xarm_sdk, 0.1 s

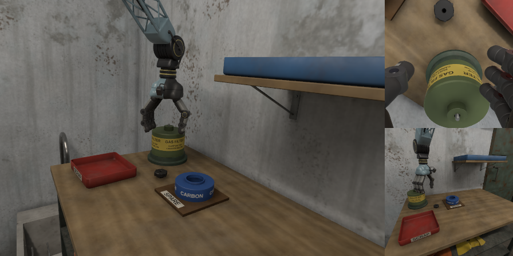R 812 120 167, -1 0 -100, -64 77 1, 99, tips 0 -61 176, 30 59 178, 0 62 178, -30 59 178. Camera 360 -614 379, 60 76 -24, 79 -61 6
arm.set_servo_cartesian([812.2, 119.9, 166.9, 179.7, -0.4, -140.5])
arm.set_gripper_position(553)
arm.move_thumb(0.0, -60.6, 176.2)
arm.move_index(30.3, 59.1, 178.2)
arm.move_middle(0.0, 61.7, 178.5)
arm.move_ring(-30.3, 59.4, 178.4)

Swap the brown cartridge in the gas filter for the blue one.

arm.set_servo_cartesian([844.2, 159.5, 178.7, 179.7, -0.4, -146.0])
arm.set_gripper_position(673)
arm.move_thumb(0.0, -73.6, 176.1)
arm.move_index(30.3, 71.1, 178.2)
arm.move_middle(0.0, 73.7, 178.5)
arm.move_ring(-30.3, 71.4, 178.4)
